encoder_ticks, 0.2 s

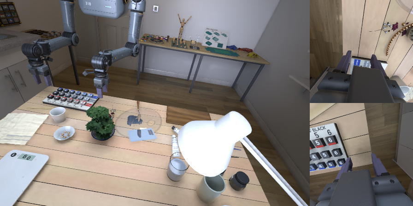R joints 3 0 2 95 -4 -97 4, 448 -254 72, 0 0 -100, -4 -100 0, 60. L joints 7 0 -21 90 20 -97 89, 450 134 72, -1 0 -100, 100 -4 -1, 60. Torso joints 520. Base. Camera 1199 481 616, -80 -1 -59, -11 99 13
2077,2047,2069,3126,2005,942,2097,60,2124,2049,1811,3076,2271,939,3061,60,520,0,0,2048

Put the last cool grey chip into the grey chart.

2077,2047,2069,3126,2005,942,2097,60,2120,2054,1828,3080,2268,938,3047,60,520,0,0,2048
